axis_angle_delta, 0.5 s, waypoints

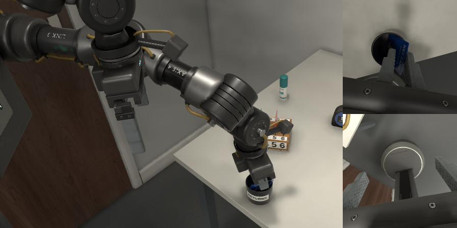R 452 -70 390, 0 0 -100, 0 -100 0, 110. L 669 30 80, 16 9 -98, 15 -99 -7, 16. Camera 562 -513 743, -10 78 -62, 99 -1 -17

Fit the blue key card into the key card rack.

right position: 0.0 0.1 0.0
left position: -0.3 2.3 0.3; rotation: -0.70 -0.71 -0.03 0.1
